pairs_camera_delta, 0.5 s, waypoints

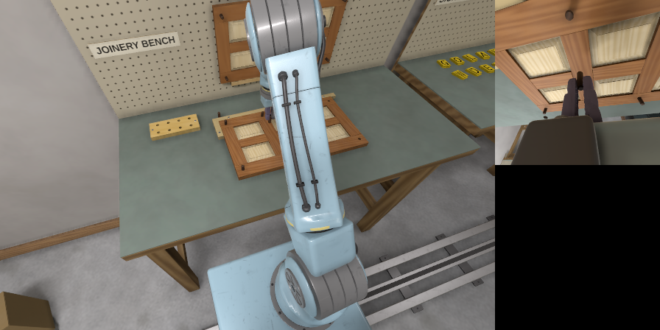R 73 -166 808, 0 60 80, 95 -25 19, 8. Base. Camera 634, 0 -59 -80

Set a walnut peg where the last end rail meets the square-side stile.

position x=+168 y=-87 z=+65 rotation rx=+0.2 ry=+0.1 rz=+0.0 grip=-8 | base forward=+0 left=+0 turn_left=+0.0
